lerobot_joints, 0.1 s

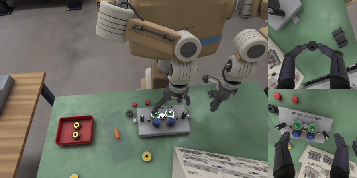R joints 116 -6 -108 87 -70 25 78, 367 -31 108, 0 0 -100, -26 96 0, 126, tips 0 -74 146, 0 73 147. L joints 115 18 -109 114 -70 15 157, 341 154 88, 0 0 -100, -88 48 0, 25, tips 0 21 146, 0 -21 147. Torso joints 483. Base. Camera 702 -147 731, -56 -5 -82, -3 100 -5
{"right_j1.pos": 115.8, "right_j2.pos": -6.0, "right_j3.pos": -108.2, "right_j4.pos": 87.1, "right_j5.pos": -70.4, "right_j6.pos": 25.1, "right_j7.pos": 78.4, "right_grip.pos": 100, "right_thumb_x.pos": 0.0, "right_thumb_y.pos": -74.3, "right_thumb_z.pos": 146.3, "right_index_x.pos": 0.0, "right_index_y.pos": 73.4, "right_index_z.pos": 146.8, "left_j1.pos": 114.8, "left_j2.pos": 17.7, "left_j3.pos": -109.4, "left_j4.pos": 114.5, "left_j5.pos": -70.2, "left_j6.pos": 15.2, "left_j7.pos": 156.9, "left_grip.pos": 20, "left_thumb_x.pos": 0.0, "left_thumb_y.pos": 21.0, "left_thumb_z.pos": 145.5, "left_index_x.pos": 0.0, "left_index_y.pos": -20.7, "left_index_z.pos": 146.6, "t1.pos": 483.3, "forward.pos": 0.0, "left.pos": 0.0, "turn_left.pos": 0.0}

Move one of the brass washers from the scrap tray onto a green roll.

{"right_j1.pos": 116.0, "right_j2.pos": -4.9, "right_j3.pos": -108.1, "right_j4.pos": 87.9, "right_j5.pos": -70.7, "right_j6.pos": 25.1, "right_j7.pos": 78.4, "right_grip.pos": 100, "right_thumb_x.pos": 0.0, "right_thumb_y.pos": -69.3, "right_thumb_z.pos": 146.3, "right_index_x.pos": 0.0, "right_index_y.pos": 68.4, "right_index_z.pos": 146.8, "left_j1.pos": 114.8, "left_j2.pos": 17.7, "left_j3.pos": -109.4, "left_j4.pos": 114.5, "left_j5.pos": -70.2, "left_j6.pos": 15.3, "left_j7.pos": 156.9, "left_grip.pos": 8, "left_thumb_x.pos": 0.0, "left_thumb_y.pos": 5.4, "left_thumb_z.pos": 140.1, "left_index_x.pos": 0.0, "left_index_y.pos": 2.3, "left_index_z.pos": 137.6, "t1.pos": 483.3, "forward.pos": 0.1, "left.pos": 0.1, "turn_left.pos": 0.0}
